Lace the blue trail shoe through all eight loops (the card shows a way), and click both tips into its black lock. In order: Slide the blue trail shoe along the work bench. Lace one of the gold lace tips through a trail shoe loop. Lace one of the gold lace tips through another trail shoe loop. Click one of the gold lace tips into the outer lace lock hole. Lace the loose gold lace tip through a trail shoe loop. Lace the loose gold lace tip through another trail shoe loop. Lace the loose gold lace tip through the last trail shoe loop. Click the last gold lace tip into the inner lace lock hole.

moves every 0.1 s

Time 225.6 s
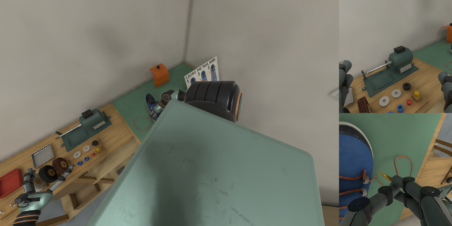C558 R472685362448585490452462421000t500498645i512502648m488502646e565604331 L367645266482519596597520514126t500575645i512426647m488426647e448629174 E438557

R525491535524476496500
R520492530522478496500
R512494519514486497500
hold
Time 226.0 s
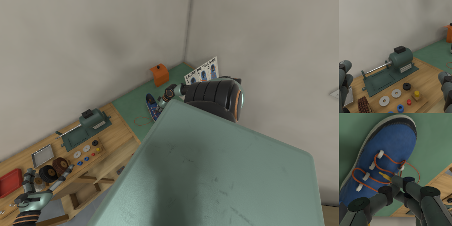C558 R479683373454589499473485405000t500498645i512502648m488502646e568594339 L367645266482519596597520514126t500575645i512426647m488426647e448629174 E438557

R501499500
R500499499501500500500
R501499499
hold
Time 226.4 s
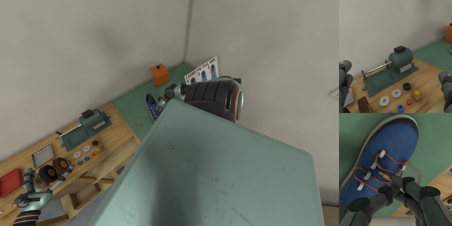C558 R479683373454589500473486405000t500498645i512502648m488502646e568594339 L367645266482519596597520514126t500575645i512426647m488426647e449629174 E438557

R500500499
R494507502
R489514504
R492514502499500500500
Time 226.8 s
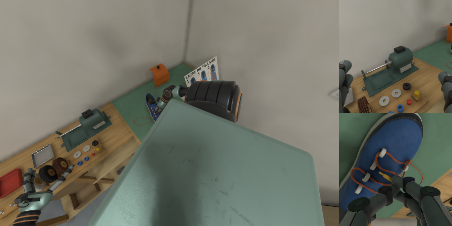C558 R476687374454589500473486405000t500498645i512502648m488502646e565600336 L367645266481519596597520514126t500575645i512426647m488426647e448629174 E438557

R499510501
R505507502
R507506504501500500500
R508504504
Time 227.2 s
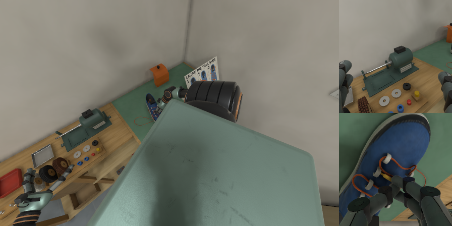C558 R478690376454589500473486405000t500498645i512502648m488502646e563603334 L367645266482519596597520514126t500575645i512426647m488426647e449629174 E438557

R507503504
R508502505
R507501505
R506500503
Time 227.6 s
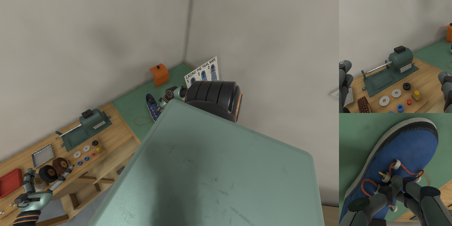C558 R481691378454589500473486405000t500498645i512502648m488502646e564603335 L367646266482519596597520514126t500575645i512426647m488426647e449629174 E438557

hold
hold
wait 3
R500498499t500518489i500484491m500488493
R500497498t500506495i500495495m500497497
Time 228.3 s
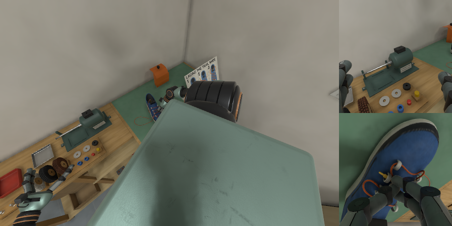C558 R481691378454589500473486405000t500498645i512502648m488502646e564602335 L367645266482519596597520514126t500575645i512426647m488426647e449629174 E438557

R499495497t500492499i500507498m500508500
R501492497t500487500i500512499m500511500
R507479497t500488501i500513500m500510501
R514468498i500508501
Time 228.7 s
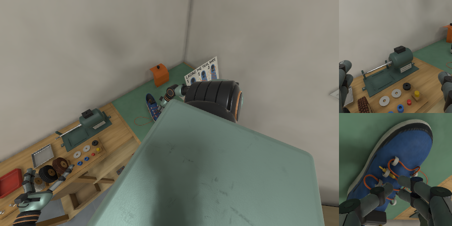C558 R483686378454589500473486405009t500487645i512513646m488512646e567598337 L367646266482519596597520514126t500575645i512426647m488426647e449629174 E438557

R510475497
R504489497
hold
Ri500499500
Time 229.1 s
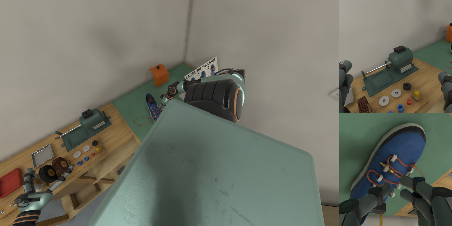C558 R484681377454589500473486405012t500485645i512515646m488514646e569587343 L367645266482519596597520514126t500575645i512426647m488426647e448629174 E438557

R500499499
hold
Rt500497501i500503501m500503501
Rt500483505i500517505m500517505
Rt500461506i500538505m500538505
